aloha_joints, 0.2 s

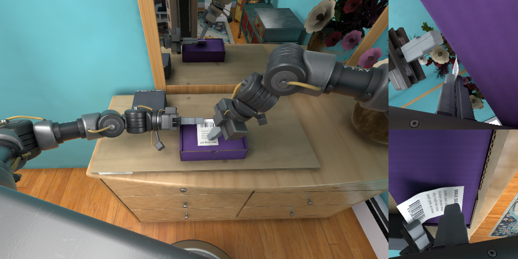R joints 89 9 -94 96 -59 6 55, 474 67 839, -9 45 -89, -85 -50 -17, 0. L joints 41 50 -69 103 -4 24 97, 522 120 842, 30 -95 -2, 68 22 -69, 0. Torso joints 633. Base. Head 16 52. Camera 122 22 1322, 59 17 -79, 28 -96 0
[0.721, 0.881, -1.212, 1.801, -0.078, 0.419, 1.700, 0.00, 1.561, 0.162, -1.648, 1.678, -1.032, 0.098, 0.965, 0.00, 0.633, 0.000, 0.000, 0.000, 0.286, 0.908]

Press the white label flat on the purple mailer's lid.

[0.719, 0.882, -1.212, 1.798, -0.077, 0.421, 1.698, 0.00, 1.534, 0.131, -1.662, 1.644, -1.016, 0.075, 0.951, 0.04, 0.633, 0.000, 0.000, 0.000, 0.285, 0.908]
